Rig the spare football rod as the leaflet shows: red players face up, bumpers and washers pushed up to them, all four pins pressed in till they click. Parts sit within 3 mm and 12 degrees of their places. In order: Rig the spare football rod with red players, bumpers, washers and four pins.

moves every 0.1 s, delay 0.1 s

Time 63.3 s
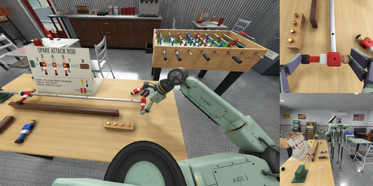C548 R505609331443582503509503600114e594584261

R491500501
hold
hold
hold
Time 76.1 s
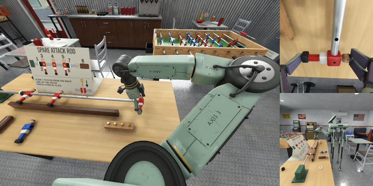C548 R503610331529596494509504600114e569541301

hold
R484500502
R467500503e478506530
R454500504499500500500e469514542
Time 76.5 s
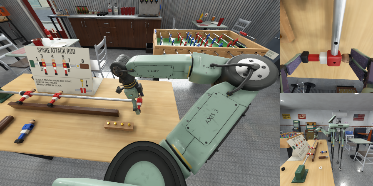C548 R499610332529596494509504600114e567541303

R451501505e463510540
R448500505e457502536
R448500505
R447501505
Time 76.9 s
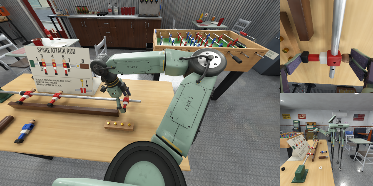C548 R479610334529595493509505599114e552544319

R448500505
R448500505
R448500505
R450501505
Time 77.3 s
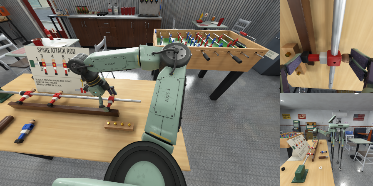C548 R457610336529595493509505599114e531543329

R451501505
R454500504
R460500504
R477500502
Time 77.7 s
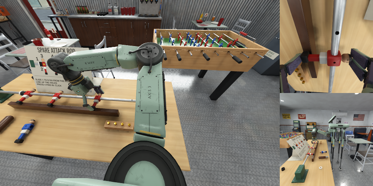C548 R437610337529595493509505599114e511545334

hold
R500500500
hold
R498501500
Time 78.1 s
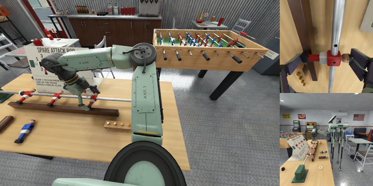C548 R433610338528596493509504599114e505546335

R487501501502500500500
R476501503503500500500
R474501503503500500500
R482501502
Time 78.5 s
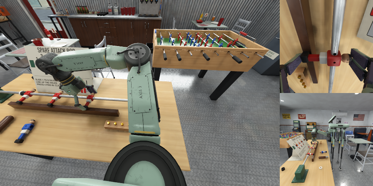C548 R427610338529596496509502600114e501546335

R491500501
hold
hold
hold
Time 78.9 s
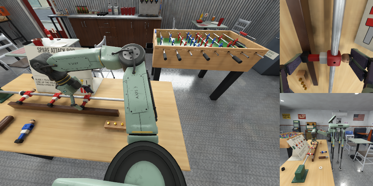C548 R423610339528596497509501600114e496546335

R500501500500500500510
hold
R500500500
hold
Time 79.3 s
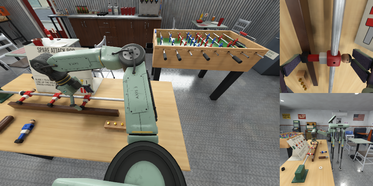C548 R423610339528596497509501600120e496546335

R499492500
R497480500
R496469504502501501500
R495463509505503503500
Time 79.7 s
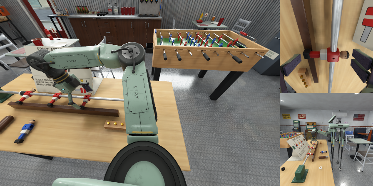C548 R422605339528596497509501600120e495545334

R495462518510507506460
R495463528514511509460e510485494
R497469532516512510460e513494498
R498477530514511510460e514499500
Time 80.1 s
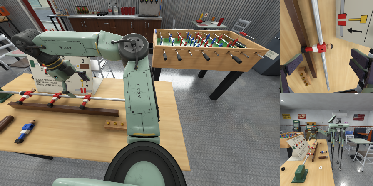C548 R420590348519598509521487597112e497538331

R498486520510508508460e510501501
R499493510506504504460
R500499502502501501460
R500501500500500500463
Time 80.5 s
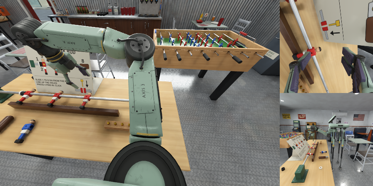C548 R420584354512597520532477592076e501537331

hold
hold
hold
hold
